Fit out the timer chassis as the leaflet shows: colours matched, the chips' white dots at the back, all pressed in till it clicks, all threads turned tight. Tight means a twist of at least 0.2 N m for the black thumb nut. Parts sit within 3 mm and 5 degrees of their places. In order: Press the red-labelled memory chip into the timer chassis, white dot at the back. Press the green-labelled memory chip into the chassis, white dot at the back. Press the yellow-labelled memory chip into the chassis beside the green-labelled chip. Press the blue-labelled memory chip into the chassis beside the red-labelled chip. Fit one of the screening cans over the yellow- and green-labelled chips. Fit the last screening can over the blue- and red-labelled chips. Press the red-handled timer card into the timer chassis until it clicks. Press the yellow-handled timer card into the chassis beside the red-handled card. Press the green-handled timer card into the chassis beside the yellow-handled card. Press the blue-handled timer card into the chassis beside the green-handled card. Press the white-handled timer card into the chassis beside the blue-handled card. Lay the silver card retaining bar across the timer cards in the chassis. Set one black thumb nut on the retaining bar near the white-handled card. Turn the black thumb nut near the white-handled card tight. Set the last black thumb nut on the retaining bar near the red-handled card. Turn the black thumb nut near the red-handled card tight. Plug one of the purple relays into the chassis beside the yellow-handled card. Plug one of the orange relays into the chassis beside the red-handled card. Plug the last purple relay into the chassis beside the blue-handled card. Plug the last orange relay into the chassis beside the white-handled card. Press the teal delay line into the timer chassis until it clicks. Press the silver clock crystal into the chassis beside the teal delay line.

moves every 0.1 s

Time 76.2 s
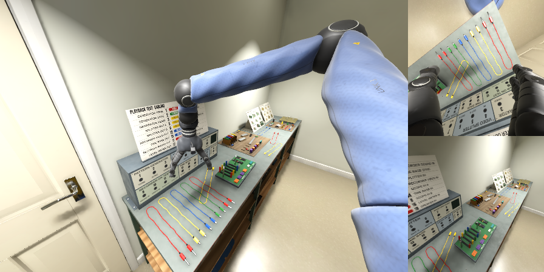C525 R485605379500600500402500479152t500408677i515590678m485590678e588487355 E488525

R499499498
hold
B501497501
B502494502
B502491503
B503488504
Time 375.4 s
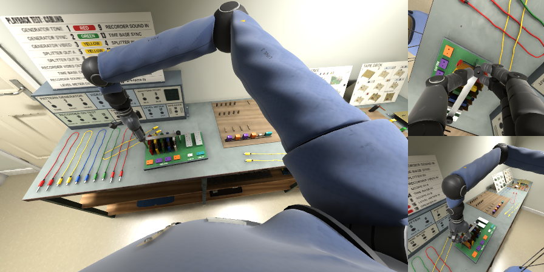C552 R417645358500600501441499580013t500484676i515520678m485518678e520532374 E493552

hold
Ri500486495m500491497
hold
R500497498500498500500t500508497i500490497m500494498
R500498499500491500500t500502499i500497499m500498499e498486497
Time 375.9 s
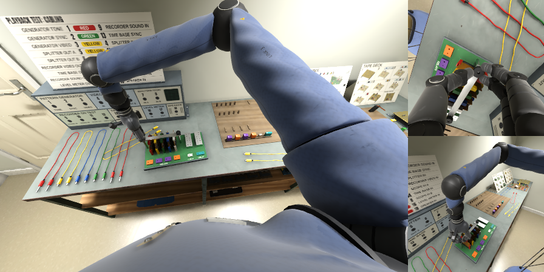C552 R417645358500600500440500580013t500484676i515520679m485519678e520531373 E493552

R500498499500481500500t500499500i500501500m500501500e496475494
R500498500500466500500t500498500i500502500m500502500e495473493
R500498501499455500500t500497500i500503500m500503500
R500498501499449500500t500495500i500504500m500504500e497483495
R499499501500448500500t500495500i500503499m500504499
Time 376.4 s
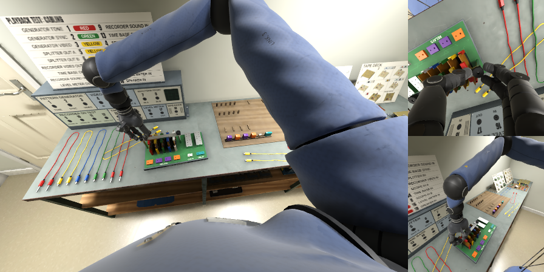C552 R417645359500600500402500521023t500479677i515525679m485523679e518519371 E493552

R499499501500451500500t500496500i500499499m500502499
R499498500500454500500m500500499
R499499500500456500500m500499500
R499499500500453500500
R499499500500450499500
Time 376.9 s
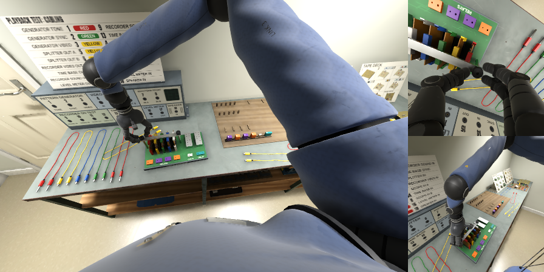C552 R417645360500600500415500448025t500476677i515524678m485523678e515511368 E493552

R499498500500448500500e491481490
R499498500500447500500
R499498499500446500500e489479488
R498499499500446500500
R498499500500446500500e487479486
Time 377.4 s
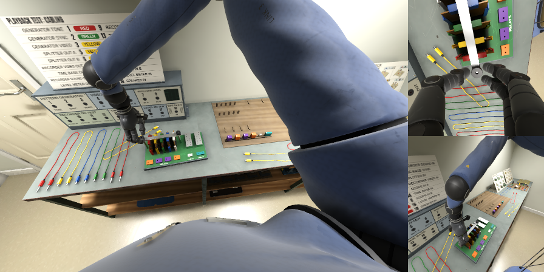C552 R416645360500600500504500400025t500476677i515523678m485523678e510500362 E493552

R499499499500446500500
R498498498500446500500
R498498499500446500500e485481483
R499498499500446500500
R499498498500446500500e484480480
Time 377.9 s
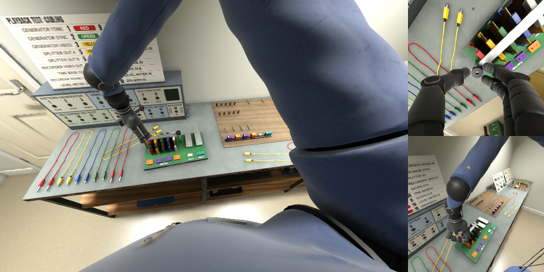C552 R416645360500600500579500439025t500476677i515523678m485523678e503489352 E493552

R500498498500445500500
R500499498500445500500
R500499498500447500500
R500499497500451500500e490493490
R500498498500454500500e499500500
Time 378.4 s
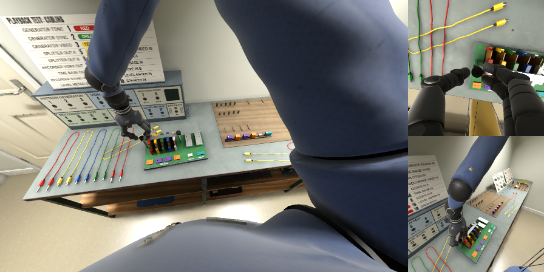C552 R416645359500600500593500537025t500476677i515523678m485523678e495480343 E493552

R501499498500456500500e503505505
R501500499500456500500e502504504
R501499498500457499500e499501500
R501499498500457499500e499502501
R501499498500457500500t500501500i500499500e502504504
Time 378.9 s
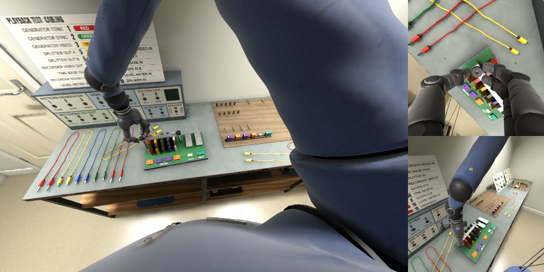C552 R416645359500600500539500592025t500476677i515523678m485523678e495480343 E493552

R501500499500461500500t500505500i500495500m500496500e507510511
R501500499500466500500e510514515
R501500500500477500500t500505500i500495500m500496500e509513513
R500499500500490500500t500505500i500495500m500496500
R500499499t500500499i500495500m500496500
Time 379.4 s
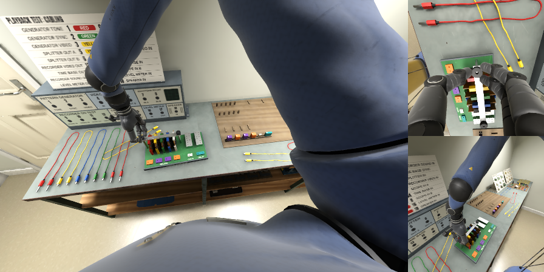C552 R416645359500600500498500600016t500480677i515518679m485519678e499484348 E493552

Rt500500499i500500499m500499500
Rt500507498i500496498m500497499
R500499499500514500500t500513496i500492497m500493497
R500499499500535500500t500516494i500489496m500490496
R499499500500551500500i500489496
